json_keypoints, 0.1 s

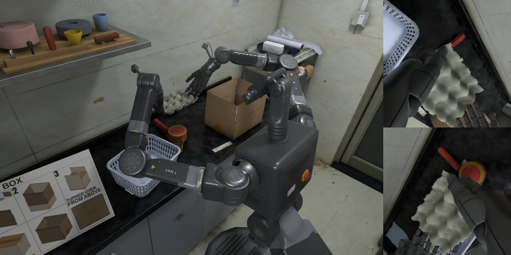R 584 -54 371, 20 95 -23, 37 -29 -88, 30, tips 55 104 74, 27 143 96, 5 153 102, -17 144 97, -40 123 85. L 585 56 371, 20 -95 -23, -37 -29 89, 30, tips 56 -104 74, 27 -143 97, 4 -153 102, -17 -145 98, -40 -123 85. Base. Camera -235 697 934, 57 -56 -60, -69 -72 2
{"right": {"points": [560.0, -168.6, 398.9, 575.3, -47.1, 393.4, 593.7, -61.6, 349.6], "thumb": [55.1, 103.7, 74.4], "index": [27.0, 143.4, 96.4], "middle": [4.6, 153.4, 101.8], "ring": [-17.0, 144.3, 97.0], "little": [-39.7, 122.6, 84.9]}, "left": {"points": [561.1, 170.0, 397.9, 575.8, 48.5, 392.6, 593.9, 62.7, 348.7], "thumb": [55.8, -103.5, 74.3], "index": [27.2, -143.3, 96.7], "middle": [4.2, -153.0, 102.0], "ring": [-17.5, -144.6, 97.7], "little": [-39.9, -123.1, 85.3]}, "base": [0.0, 0.0, 0.000]}

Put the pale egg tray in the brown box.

{"right": {"points": [560.1, -168.2, 398.0, 575.4, -46.7, 393.2, 593.6, -60.6, 349.8], "middle": [4.4, 152.4, 103.1], "ring": [-17.1, 143.4, 98.1], "little": [-39.8, 122.5, 85.0]}, "left": {"points": [561.2, 168.8, 397.3, 576.0, 47.4, 392.3, 593.6, 60.8, 349.7], "thumb": [55.8, -103.5, 74.4], "index": [27.2, -143.2, 96.7], "middle": [3.6, -150.5, 105.4], "ring": [-17.3, -143.5, 99.2], "little": [-40.2, -122.4, 84.7]}, "base": [-0.9, -8.9, 0.000]}
